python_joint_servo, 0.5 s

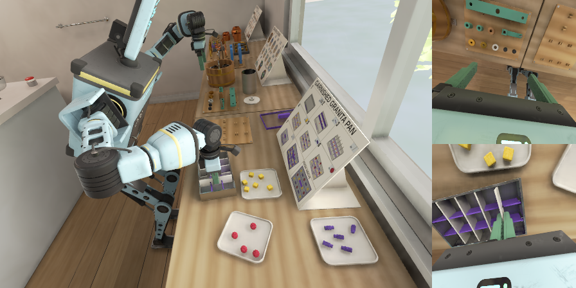R joints 135 67 -110 115 -89 82 -142, 461 -351 54, 0 -1 -100, 15 -99 1, 2. L joints 155 65 -94 121 -64 105 -121, 392 302 256, 1 0 -100, 0 -100 0, 110. Torso joints 340. Base. Camera 565 -932 659, -11 79 -60, 99 4 -13
right.servo_j([2.360, 1.175, -1.916, 2.000, -1.550, 1.422, -2.480])
right.gripper.move(0.002)
left.servo_j([2.706, 1.130, -1.634, 2.116, -1.118, 1.828, -2.104])
left.gripper.move(0.110)
torso.move(0.340)
base.move(0.000, 0.000, 0.000)

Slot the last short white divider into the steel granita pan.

right.servo_j([2.311, 1.167, -1.929, 1.991, -1.589, 1.375, -2.475])
right.gripper.move(0.003)
